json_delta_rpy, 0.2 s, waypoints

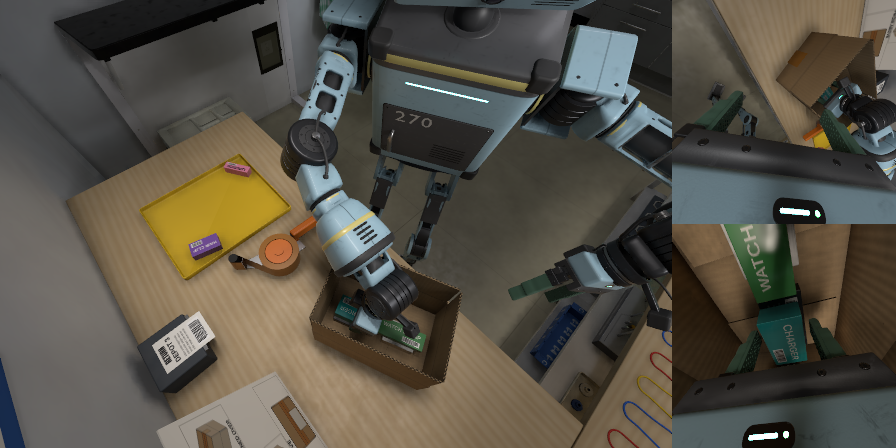R 546 -25 55, -1 -21 -98, 100 -4 0, 67. L 448 269 245, 22 -41 -88, 42 -78 47, 108. Base. Camera 746 -13 782, -49 -18 -85, -36 93 0

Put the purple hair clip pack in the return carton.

{"right": {"position": {"x": -0.3, "y": 0.4, "z": 9.5}}, "left": {"position": {"x": 0.0, "y": 0.0, "z": -0.1}}, "base": {"forward": -0.1, "left": 0.0, "turn_left": 0.0}}
